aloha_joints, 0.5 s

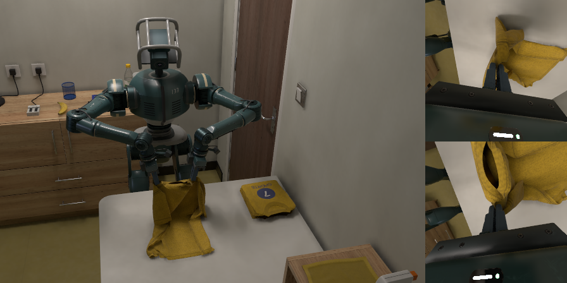R joints 98 34 -102 99 -79 71 -27, 466 -82 964, 0 22 -98, 100 -1 0, 2. L joints 93 33 -96 98 -83 75 -26, 465 80 961, 0 -20 -98, 100 0 0, 5. Torso joints 400. Base. Camera 1985 -249 2077, -83 22 -51, 24 97 3
[1.622, 0.580, -1.671, 1.711, -1.447, 1.316, -0.457, 0.05, 1.705, 0.588, -1.774, 1.721, -1.377, 1.233, -0.472, 0.02, 0.400, 0.000, 0.000, 0.000]

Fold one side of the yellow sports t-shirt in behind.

[1.613, 0.595, -1.679, 1.754, -1.465, 1.302, -0.429, 0.06, 1.699, 0.602, -1.783, 1.762, -1.397, 1.217, -0.445, 0.00, 0.400, -0.001, 0.000, 0.000]
